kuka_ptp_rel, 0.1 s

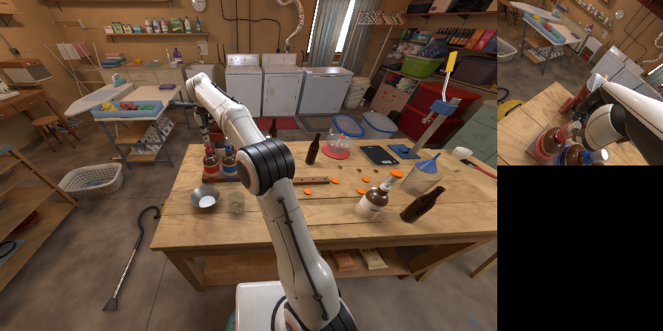R joints -26 37 53 -29 64 5, 780 335 309, 1 3 -100, 99 13 1, 16, tips 22 48 176, 34 85 178, 9 85 178, -14 59 86, -30 57 78. Torso joints 573. Base. Camera 26 154 747, 75 -4 -66, -5 -100 0

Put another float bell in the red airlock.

GRIP(17.4)
SET_thumb({thumb_x 0.0, thumb_y -1.1, thumb_z 0.0})
SET_index({index_x 0.0, index_y 1.5, index_z 0.0})
SET_middle({middle_x 0.0, middle_y 1.6, middle_z 0.1})
